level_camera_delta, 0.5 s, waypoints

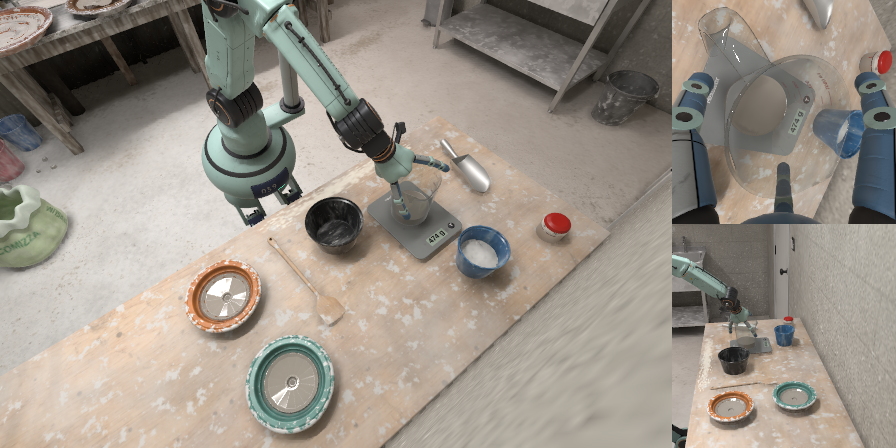R 155 645 530, 54 84 6, 54 -29 -79, 142, tips 0 -83 147, 72 41 147, -72 41 146. Camera 1637, -5 84 55, 100 6 0

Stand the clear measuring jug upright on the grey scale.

R458427495501500500500t500499500i499500500m500500500
